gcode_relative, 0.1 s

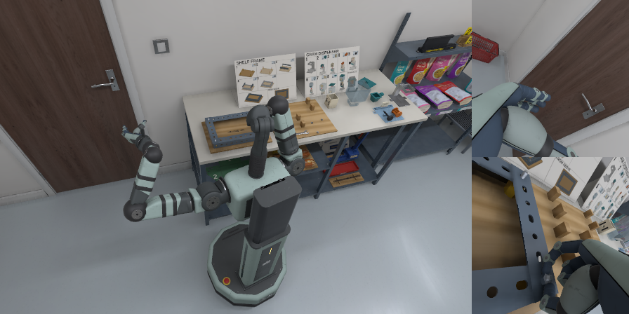R 422 -296 882, -1 0 -100, 48 -88 -1, 0, tips 7 30 90, 22 46 92, 6 37 60, -8 34 53. L 463 396 1181, 92 -38 -5, -34 -88 34, 81, tips 13 10 103, 18 -89 104, 3 -89 105, -11 -90 102. Base. Camera -537 438 2081, 55 -31 -77, -45 -89 4

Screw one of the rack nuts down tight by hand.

G4 P0
